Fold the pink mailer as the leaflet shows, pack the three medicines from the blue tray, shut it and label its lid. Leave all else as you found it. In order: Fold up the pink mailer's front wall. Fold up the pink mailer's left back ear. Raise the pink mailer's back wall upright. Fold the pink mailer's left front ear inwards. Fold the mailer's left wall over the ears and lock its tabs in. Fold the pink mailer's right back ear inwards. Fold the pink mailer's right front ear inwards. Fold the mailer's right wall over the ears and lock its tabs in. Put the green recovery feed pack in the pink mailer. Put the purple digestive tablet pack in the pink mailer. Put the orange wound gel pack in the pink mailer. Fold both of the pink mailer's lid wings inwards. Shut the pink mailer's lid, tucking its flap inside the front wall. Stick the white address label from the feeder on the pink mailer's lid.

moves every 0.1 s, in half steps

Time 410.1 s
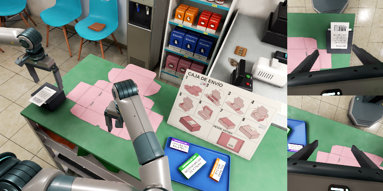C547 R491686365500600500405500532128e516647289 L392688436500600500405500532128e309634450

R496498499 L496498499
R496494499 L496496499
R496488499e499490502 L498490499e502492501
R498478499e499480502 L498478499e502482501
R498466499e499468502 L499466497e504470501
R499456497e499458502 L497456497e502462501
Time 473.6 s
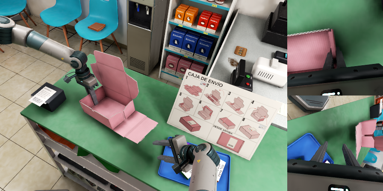C547 R526704358450574545466436569056e521628255 L446718432521596481428528564009e352625456

hold
R496496500
R495496502
hold
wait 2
R478500517500500500494
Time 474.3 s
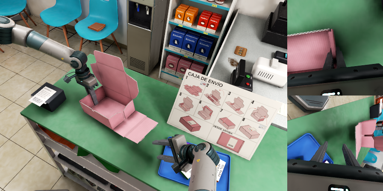C547 R525704358450574545466436569056e521628255 L446718432521596481428528564009e352625456

R461502534
R448500546
R448496546
R462492532 L497502501502500501500
R478490519 L497502501507500505500
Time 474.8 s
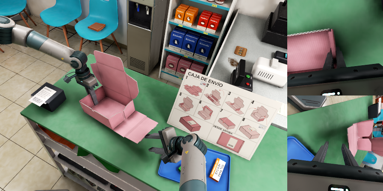C547 R516704366450574545466436569050e522629259 L446718432521596481428528564009e352625456

R488494508 L498502499511500511500
R491500507 L498502499515500517500
R486504508499500502500 L498502499518500520500
R480506512500502504500 L498502499519500522500
R476502517 L500504500518500520500
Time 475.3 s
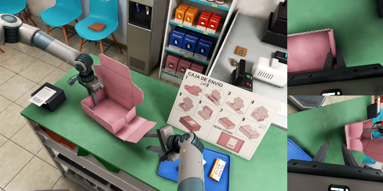C547 R514704368449573545468435569050e522629260 L446718432507600494425510566009e362621454

R470496523 L498504499516500519500
R458484535499500497500 L498502499512500513500
R445476547498496493500 L498502499
R436470561499492487500e509478555
R430474565497486480500
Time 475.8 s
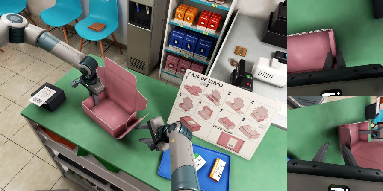C547 R504700378451576543463437569050e522628266 L446718432500600501425499566009e369619452

R433480566497484475500
R437490563495482474500
R442496561495482474500
R445500558493480474500
R446506556492478471500
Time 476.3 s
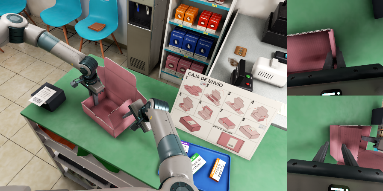C547 R492699391461586533443449564049e523623283 L446718432500600500425500566009e369619452

R449510553492478471500
R458512542487484472500
R475518520480490473500e483472588
R491520507475496471500
R497524501472500468500 L501502496
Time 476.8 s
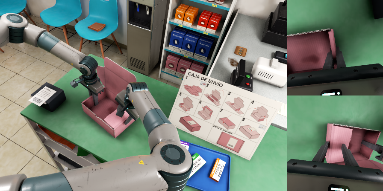C547 R485702397478596519428471563050e520617302 L446718432500600500425500566009e369619452

R498528499474500468500
R501530498475500471500
R504536495478500474500
R508536490481500478500
R515540482487500484500
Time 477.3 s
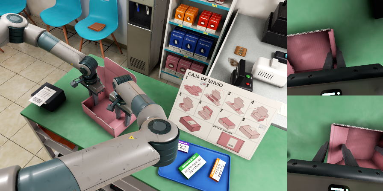C547 R486709397498600502425497566050e514614318 L446718432500600500425500566009e369619452

R519540478
R516530481
hold
hold
hold
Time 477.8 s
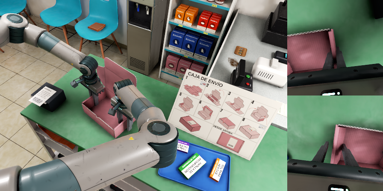C547 R489714395500600500425500566050e514617318 L446718432500600500425500566009e369619452

hold
R501500498500502500460
R501500498500500500460
R501498498498500499474
hold
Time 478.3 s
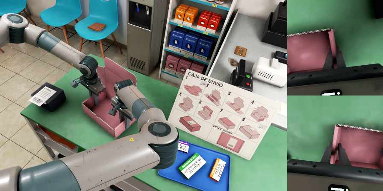C547 R489714395499600501425498566021e514617318 L446718432500600500425500566009e369619452

R501506496
R501512498
R498522499
R496532500
R496540500
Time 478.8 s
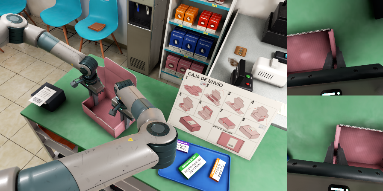C547 R489714394500600500425500566010e514617318 L446718432500600500425500566009e369619452

R495542502
R496536500
R494530500
R494514500 L501500498
R494502500 L501498498
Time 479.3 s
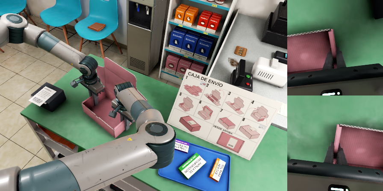C547 R489718394501600499425501566009e513619319 L446718432500600500425500566009e369619452

R494496500 L501496498
hold
hold
hold
B500497501
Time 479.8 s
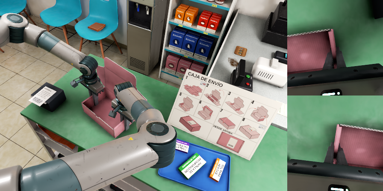C547 R489718394500600499425501566009e513619319 L446718432500600500425500566009e369619452

B502489505
B504478511
B507466516
B509456521
B511448525
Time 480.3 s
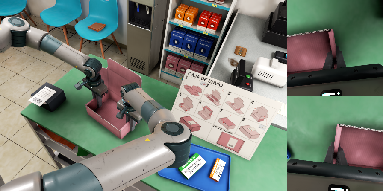C547 R498718393500600499421501562009e524619319 L452718428500600500421500562009e374619445

B512442528
L501496496 B513438530
B514436531
B514437531
B513439529
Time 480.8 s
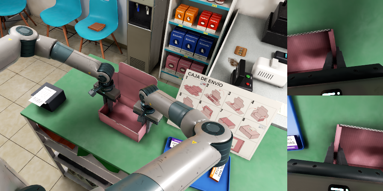C547 R517718391500600499415501552009e551619320 L468718421499600500415499552009e387619429

B511444527
B510451524
B508460520
B506469514
B504481509
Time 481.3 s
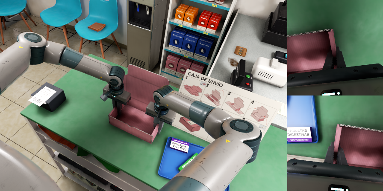C547 R530718390500600500411500546009e570619323 L479718417499600500411499546009e398619418

B502492504
hold
hold
hold
hold
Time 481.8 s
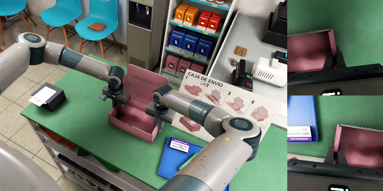C547 R529718391501600499411501546009e572619323 L478718417500600500411500546009e399619417

hold
hold
hold
hold
R496496500502500501540 L501496498501500498531
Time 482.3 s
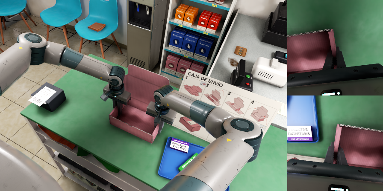C547 R530718390500600499411501546009e572619323 L478718417500600500411499546009e399619417

R496496500502500501540
R498496499502500501540
R499498497500500500525
hold
hold
R498490499 L498490499
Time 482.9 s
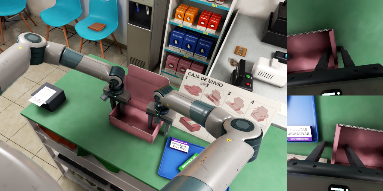C547 R529718391500600500411500546074e572619323 L479718417500600500411500546040e399619417

R500448500 L500448500498500499500
R500400500502502501500 L501400503
R505370493 L499364504498498499500
R513372477 L492360503498490499500
R539410444 L483378511494470498500
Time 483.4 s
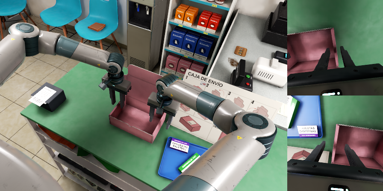C547 R530699390500600501411499546074e576608320 L479698418501600500410501544040e395608418

R566454412 L475400520490450498500
R587486388 L468416526486436497500
R592498379e567490378 L469418529484430496500e452466501
R588504378e561490376 L467420530484428496500e449464499
R584510384501506498500 L464418531486428497500
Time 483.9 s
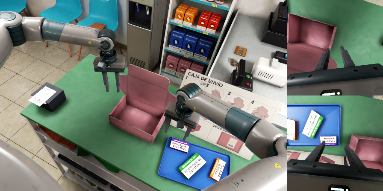C547 R547693368500600501411499546074e590604296 L473678423506599492400506500040e385599419

R577522397507526492500 L464418531486428497500
R570532409517546485500 L466420532486430497500
R562544417522562481500 L473426537486430497500
R556544427523564479500 L482436540484428496500
R537532450517546485500 L498452544485428494500
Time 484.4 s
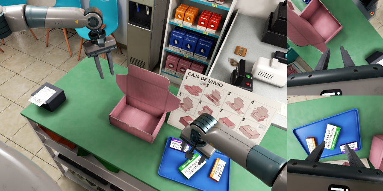C547 R563701348512599511431500572074e597608271 L467662431514598487415505448040e374592418

L511468549487428495500e501488498
L522482554487430495500
R500500500 L527488553486434497500
L520492538491454496500
L510496519496476499500
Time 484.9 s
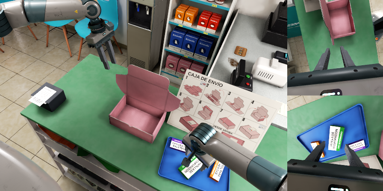C547 R566703345516598513439500579074e597610268 L470657442524596486449500414040e375591418

L501498503
hold
hold
hold
hold
R499500497 L496498499
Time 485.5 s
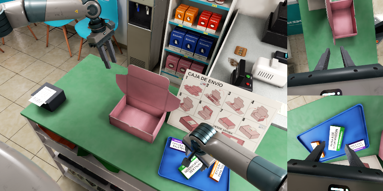C547 R566703345516598513438500579074e597610268 L471657443525596487454500411040e376591418

R501500496 L496498499
hold
hold
hold
hold
R496522499
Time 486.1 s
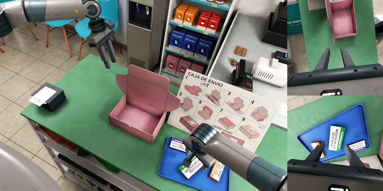C547 R566703345516598513438500579074e597610267 L471657443525596487454500411040e375591418

R494544500e495520518
R494558500e496522520
R497556501
R498550499
R498538499
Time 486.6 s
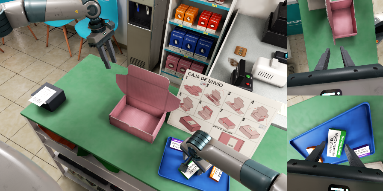C547 R566714345516598513438500579074e597614270 L471657443525596487454500411040e375591418

R499522497
hold
hold
hold
hold
R496500499500500500480
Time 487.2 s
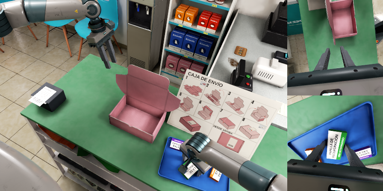C547 R566717345516598513438500579073e596616271 L471657443525596487454500411040e375591418

hold
hold
hold
R498494499
R496470500502498501496
R493442508502492501500
